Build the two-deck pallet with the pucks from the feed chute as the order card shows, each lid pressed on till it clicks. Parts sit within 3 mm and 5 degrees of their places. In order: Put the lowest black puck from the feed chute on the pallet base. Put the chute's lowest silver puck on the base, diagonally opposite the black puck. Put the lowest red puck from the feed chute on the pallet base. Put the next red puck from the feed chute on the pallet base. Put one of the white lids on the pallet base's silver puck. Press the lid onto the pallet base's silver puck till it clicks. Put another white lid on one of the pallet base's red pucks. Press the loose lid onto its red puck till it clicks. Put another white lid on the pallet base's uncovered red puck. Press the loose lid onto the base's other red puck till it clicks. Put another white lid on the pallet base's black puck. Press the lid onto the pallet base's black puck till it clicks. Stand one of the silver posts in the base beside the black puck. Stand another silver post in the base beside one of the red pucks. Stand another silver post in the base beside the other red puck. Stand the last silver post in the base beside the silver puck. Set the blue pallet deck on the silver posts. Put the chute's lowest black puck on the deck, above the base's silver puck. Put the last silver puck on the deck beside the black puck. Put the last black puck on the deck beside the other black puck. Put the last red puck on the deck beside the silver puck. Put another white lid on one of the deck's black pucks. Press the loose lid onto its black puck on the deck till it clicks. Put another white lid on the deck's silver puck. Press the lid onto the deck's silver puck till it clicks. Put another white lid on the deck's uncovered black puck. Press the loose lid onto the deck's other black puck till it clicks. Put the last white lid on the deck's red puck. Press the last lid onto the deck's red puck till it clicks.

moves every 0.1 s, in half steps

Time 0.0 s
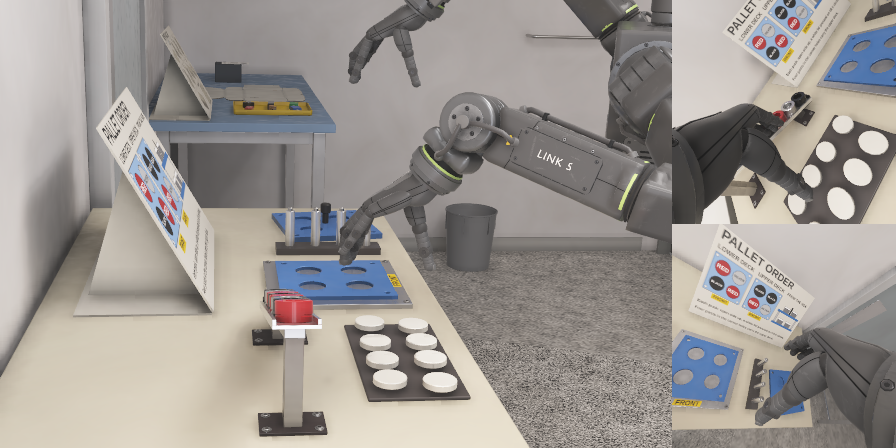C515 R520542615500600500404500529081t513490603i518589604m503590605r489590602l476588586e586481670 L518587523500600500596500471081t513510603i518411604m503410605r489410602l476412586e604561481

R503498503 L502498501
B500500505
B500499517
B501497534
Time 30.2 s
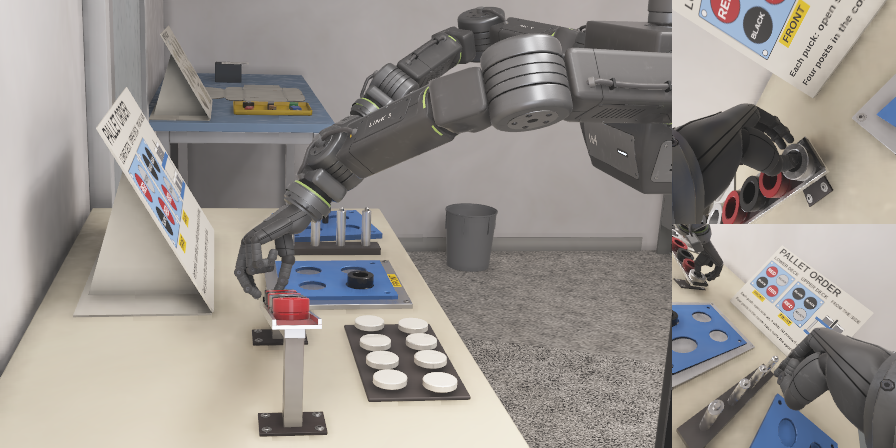C515 R502589645487596475411478460000t517537567i514540605m505537562r492534556l481532550e575531720 L479606546503595470599500511013t513473604i520448605m505448605r492466556l482467550e555532518

Lt500496500i500505500m500504500
Lt500496500i500505500m500504500
Lt500496500i500505500m500504500
Lt500501500i500503500m500504500
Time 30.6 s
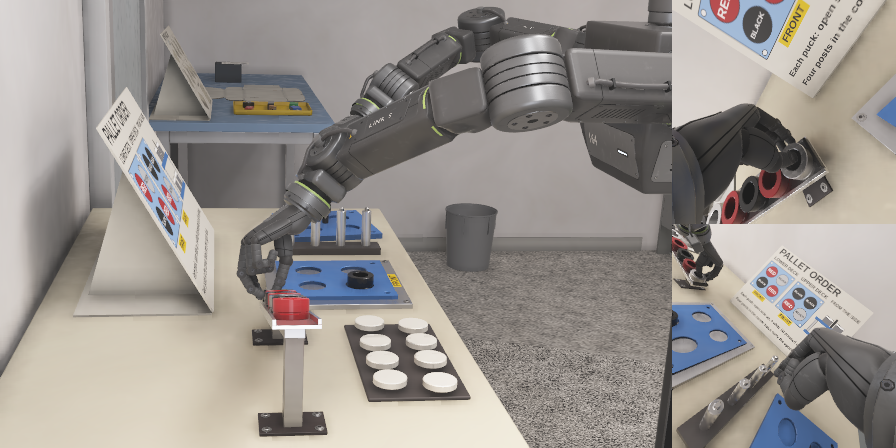C515 R502589645487596475411478460000t517537567i514540605m505537562r492534556l481532550e575531720 L479606546503595470599500511006t513471605i521453606m505452605r492466556l482467550e555532518

Li499500500m500504501
Lt500498499i499503499m499500500
Lt501490498i499505499m500501499r500500499
Lt501485496i499507498m500504497r500500497l500500498
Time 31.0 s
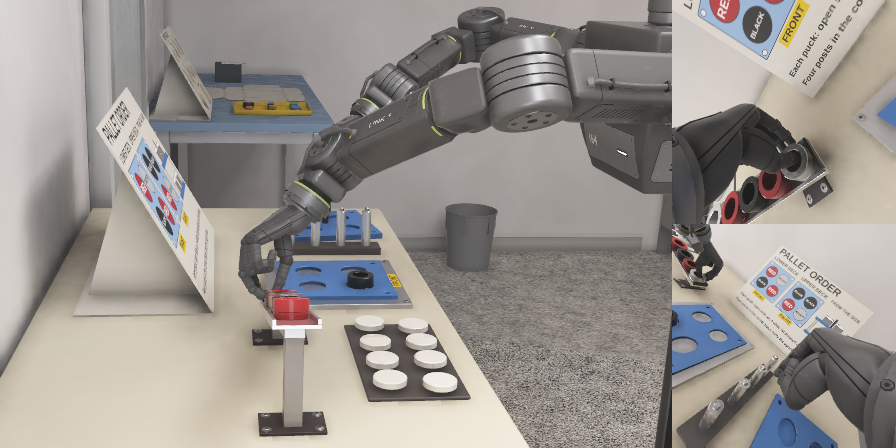C515 R502589645487596475411478460000t518537567i514540605m505537562r492534556l481532550e575531720 L479606546503595470599500511005t513471605i520454606m505454605r492466556l482467550e555532518

Lt501483494i498508497m500506496
Li498509496
Lt501484494i497510496m499507496r500500498l501500498
Lm499507497r500500498
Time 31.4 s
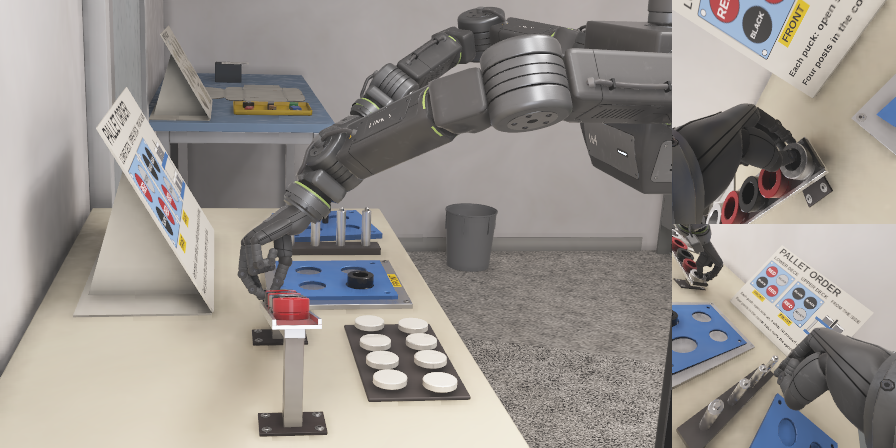C515 R502589645487596475411478460000t518537567i514540605m505537562r492534556l481532550e575531720 L479606546503595470599500511002t513469604i521454606m506454605r492466553l482467548e555532518

L503498497r500500498l501500498
L504498493
L502490494r500500498l500500498
L503480500
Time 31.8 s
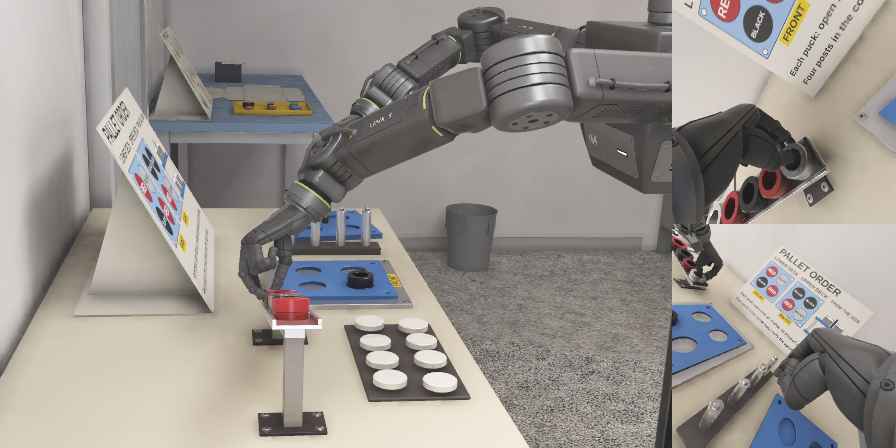C515 R502589645487596475411478460000t517537567i514540605m505537562r492534556l481532550e575531720 L479606545503595470599500511002t513469604i520454606m505454605r492467551l483467546e556532517

L503460513502500501500
L504440529503500500500r500499498l500499499e499468510
L506432555507500501500e496462520
L512446583512502502500e491472529
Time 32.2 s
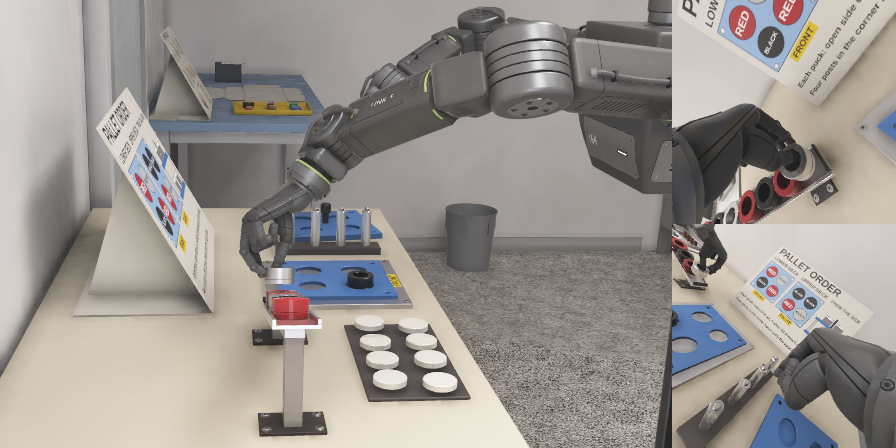C515 R502589645487596475411478460000t518537567i514540605m505537562r492534556l481532550e575531720 L480598550503596472599500511002t512469604i520454606m505454605r492466549l482466544e556527518

L518470606516500503500e485490540
L524498621520500501500r499499499l500499499e480506549
L526520628522500502500e477522556
L526536631523500501500e477530562
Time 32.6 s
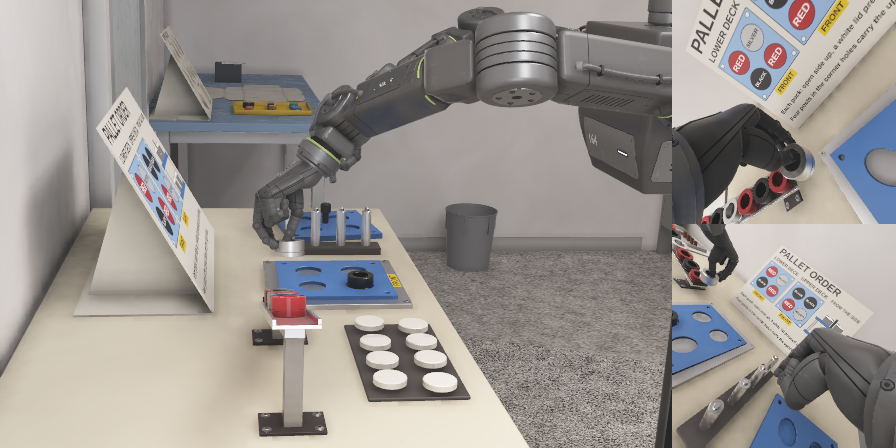C515 R502589645487596475411478460000t518537567i514540605m505537562r492534556l481532550e575531720 L483596570502598482599500511002t512469604i520454606m505454605r492465548l482465543e553526526

L526544628522500502500e479538563
L526546625523500504500e481538567
L524544611520500504500
L521542590517502501500
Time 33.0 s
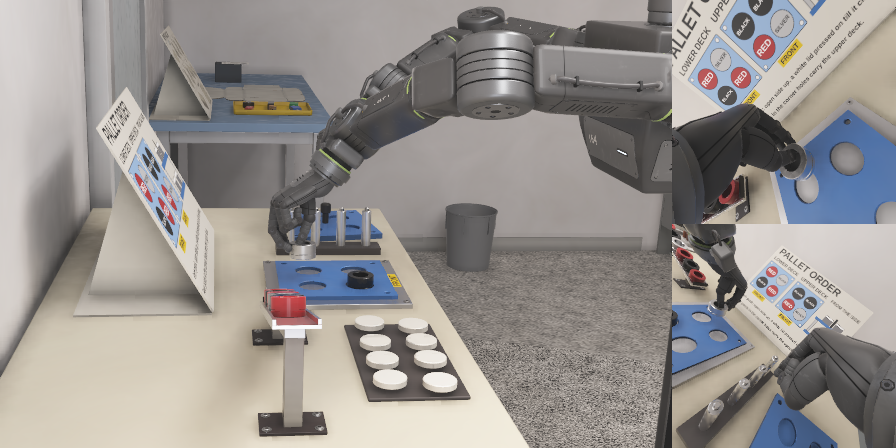C515 R502589645487596475411478460000t518537567i514540605m505537562r492534556l481532550e575531720 L487604592500600494599500511002t512469604i520454606m505454605r491465547l482465543e549532537

L514534561512500502500
L509524533
L505514512504500501500
hold
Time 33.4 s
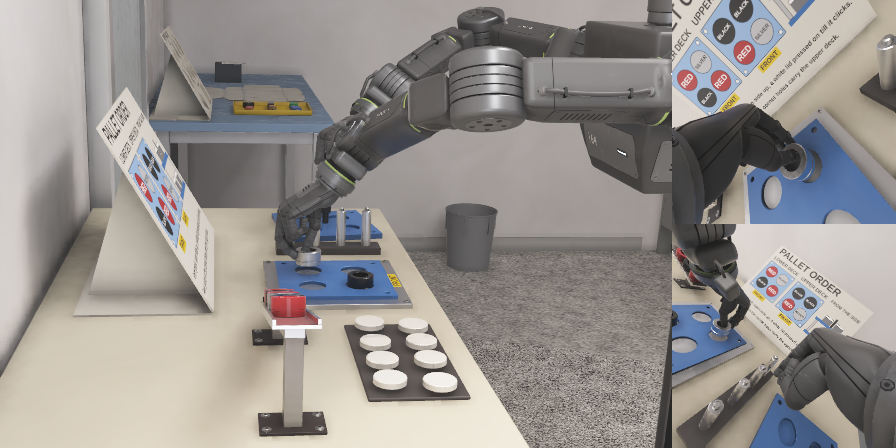C515 R502589645487596475411478460000t517537567i514540605m505537562r492534556l481532550e575531720 L488609600500600499599500511002t512469604i520454606m505454605r491465547l482465543e549537542

hold
Lt500485495r500499499
hold
hold
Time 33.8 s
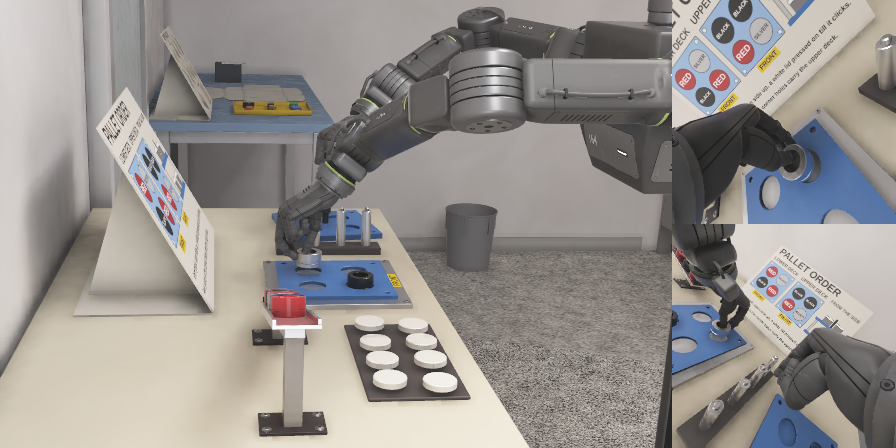C515 R502589645487596475411478460000t518537567i514540605m505537562r492534556l481532550e575531720 L488609600500600500599500511002t511470605i519455606m505454605r491464547l482465543e549537542

Lt502484494i499508497
hold
hold
hold
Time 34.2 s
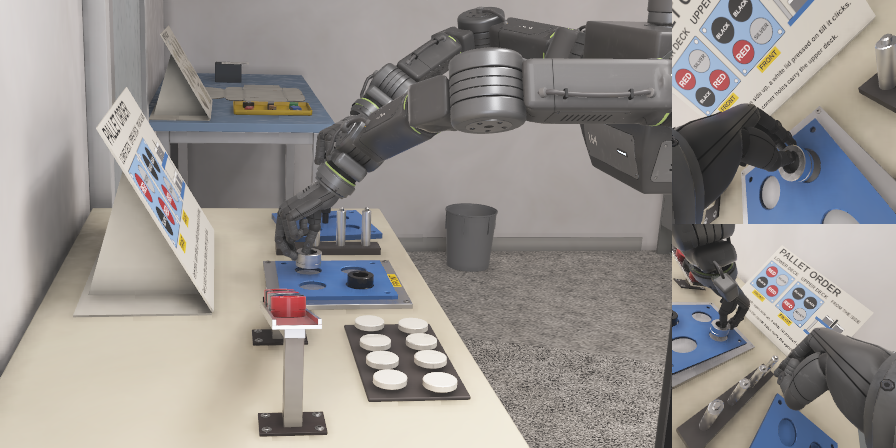C515 R502589645487596475411478460000t517537567i514540605m505537562r492534556l481532550e575531720 L488609600500600500599500511002t511469605i521455606m505454605r491464547l482465543e549537542

L503498500t502486495i498506498
Lt502489496i498505498m500506497
hold
hold
